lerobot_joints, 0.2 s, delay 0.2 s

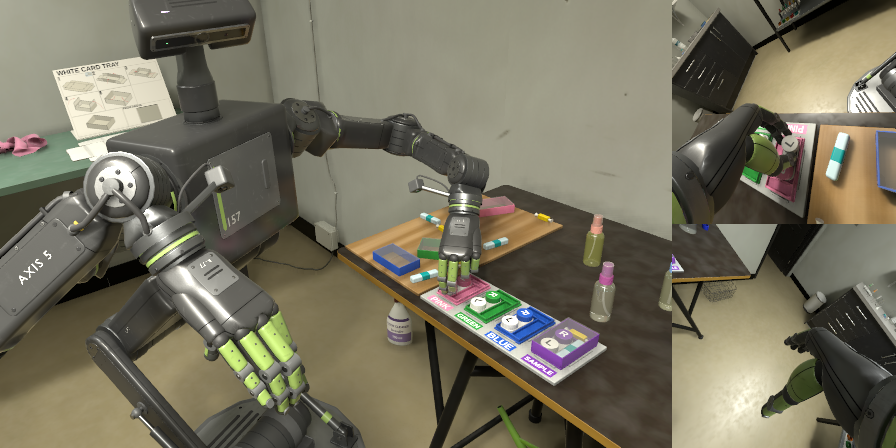R joints 46 75 -12 131 77 -98 43, 380 -328 249, 0 0 -100, 100 0 0, 96, tips 15 -12 123, 21 106 124, 4 106 125, -13 107 122, -28 104 102. L joints 46 66 -54 113 96 -62 -42, 391 220 35, 0 0 -100, -21 98 0, 20, tips 15 -29 124, 24 -67 126, 6 -62 124, -10 -43 56, -22 -42 51. Torso joints 301. Base. Camera 709 -628 620, -51 74 -44, 84 53 -8
{"right_j1.pos": 46.4, "right_j2.pos": 74.9, "right_j3.pos": -11.7, "right_j4.pos": 130.6, "right_j5.pos": 77.4, "right_j6.pos": -98.2, "right_j7.pos": 42.5, "right_grip.pos": 100, "right_thumb_x.pos": 14.9, "right_thumb_y.pos": -12.0, "right_thumb_z.pos": 123.1, "right_index_x.pos": 21.1, "right_index_y.pos": 105.6, "right_index_z.pos": 124.2, "right_middle_x.pos": 3.9, "right_middle_y.pos": 106.3, "right_middle_z.pos": 125.3, "right_ring_x.pos": -12.6, "right_ring_y.pos": 106.7, "right_ring_z.pos": 121.6, "right_little_x.pos": -28.2, "right_little_y.pos": 104.3, "right_little_z.pos": 102.2, "left_j1.pos": 45.6, "left_j2.pos": 66.3, "left_j3.pos": -54.2, "left_j4.pos": 112.9, "left_j5.pos": 96.5, "left_j6.pos": -62.0, "left_j7.pos": -42.4, "left_grip.pos": 21, "left_thumb_x.pos": 15.4, "left_thumb_y.pos": -28.9, "left_thumb_z.pos": 124.1, "left_index_x.pos": 23.6, "left_index_y.pos": -66.9, "left_index_z.pos": 125.8, "left_middle_x.pos": 6.2, "left_middle_y.pos": -61.7, "left_middle_z.pos": 124.1, "left_ring_x.pos": -9.9, "left_ring_y.pos": -42.8, "left_ring_z.pos": 56.1, "left_little_x.pos": -21.9, "left_little_y.pos": -41.7, "left_little_z.pos": 50.9, "t1.pos": 300.5, "forward.pos": 0.0, "left.pos": 0.0, "turn_left.pos": 0.0}

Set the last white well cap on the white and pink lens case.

{"right_j1.pos": 46.4, "right_j2.pos": 74.9, "right_j3.pos": -11.7, "right_j4.pos": 130.6, "right_j5.pos": 77.4, "right_j6.pos": -98.2, "right_j7.pos": 42.5, "right_grip.pos": 100, "right_thumb_x.pos": 14.9, "right_thumb_y.pos": -12.0, "right_thumb_z.pos": 123.1, "right_index_x.pos": 21.1, "right_index_y.pos": 105.6, "right_index_z.pos": 124.2, "right_middle_x.pos": 3.9, "right_middle_y.pos": 106.3, "right_middle_z.pos": 125.3, "right_ring_x.pos": -12.6, "right_ring_y.pos": 106.7, "right_ring_z.pos": 121.6, "right_little_x.pos": -28.2, "right_little_y.pos": 104.3, "right_little_z.pos": 102.2, "left_j1.pos": 45.5, "left_j2.pos": 66.2, "left_j3.pos": -54.2, "left_j4.pos": 112.7, "left_j5.pos": 96.7, "left_j6.pos": -62.2, "left_j7.pos": -42.9, "left_grip.pos": 31, "left_thumb_x.pos": 15.4, "left_thumb_y.pos": -25.4, "left_thumb_z.pos": 124.0, "left_index_x.pos": 23.6, "left_index_y.pos": -71.5, "left_index_z.pos": 125.8, "left_middle_x.pos": 6.3, "left_middle_y.pos": -68.2, "left_middle_z.pos": 124.0, "left_ring_x.pos": -9.9, "left_ring_y.pos": -42.3, "left_ring_z.pos": 57.0, "left_little_x.pos": -21.4, "left_little_y.pos": -41.6, "left_little_z.pos": 51.4, "t1.pos": 300.5, "forward.pos": -0.1, "left.pos": 0.0, "turn_left.pos": 0.0}
